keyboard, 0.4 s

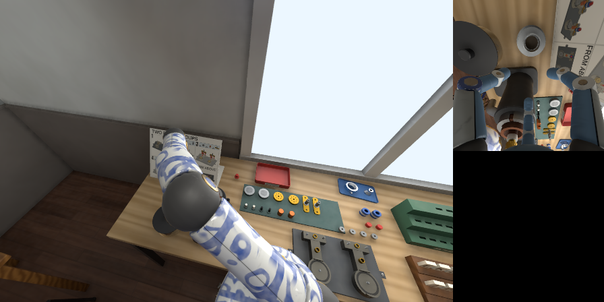R -176 625 428, 0 100 1, 73 -1 69, 69, tips 0 -43 146, 37 22 146, -37 21 146. Base. Camera 846, 0 71 70, 100 0 0

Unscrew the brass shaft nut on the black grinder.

> d59 r51 s37 e43
